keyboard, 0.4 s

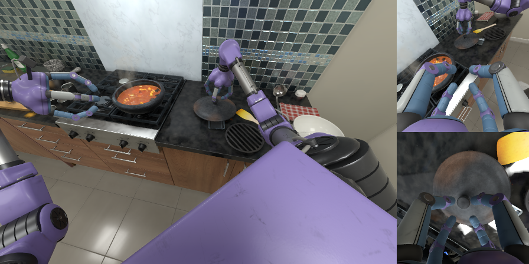R 111 505 738, -9 98 17, -38 12 -92, 57, tips 0 -38 179, 39 0 179, 0 38 179, -38 0 179. L -396 317 439, 70 50 51, 71 -41 -57, 49, tips 0 35 179, 35 0 179, 0 -34 179, -35 0 179. Camera 604, 0 76 66, 100 0 0

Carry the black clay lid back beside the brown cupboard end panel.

R> a2 f37 w4 x1
